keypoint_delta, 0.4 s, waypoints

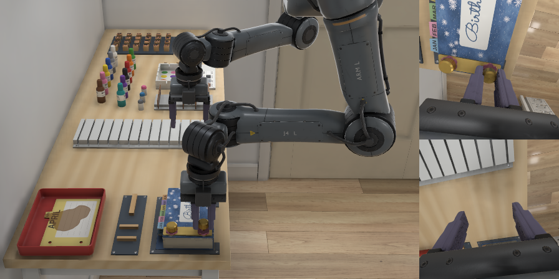R -48 749 1268, 0 100 -1, 100 0 -1, 75. L -9 800 925, 0 100 0, 100 0 0, 22. Base. Camera 872, 0 54 84, 100 -1 0

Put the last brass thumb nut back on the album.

R500500500 L500506500479501501523501500 B500500500
